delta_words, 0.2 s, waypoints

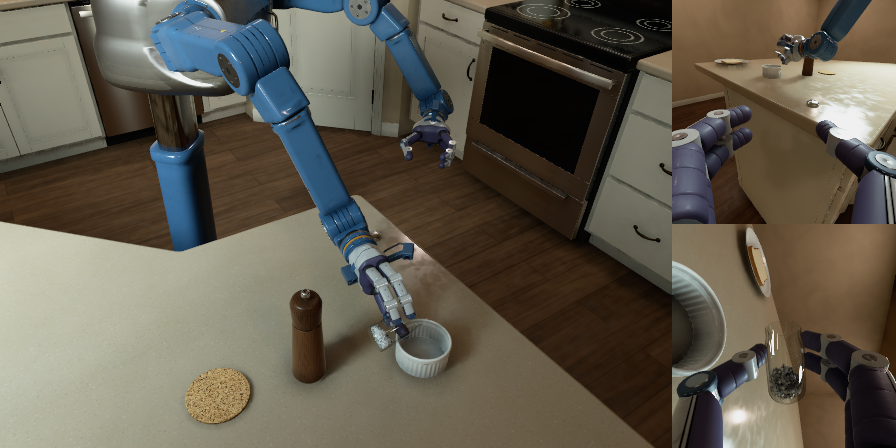R 99 615 563, 37 11 -92, -11 -98 -16, 27, tips 0 -22 144, 12 22 146, -12 23 146. L 213 649 1107, -23 10 -97, -97 0 23, 60, tips 0 39 146, 12 -38 146, -12 -38 146. Camera 1641, 0 61 79, 100 0 0

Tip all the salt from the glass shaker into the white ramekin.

R right 7 down 7 away 2 tipnear 8 ccw 2 tipleft 20 close 14t500531484i500474489m500473489 L right 0 tipaway 0 open 1t500500500i500500500m500499500
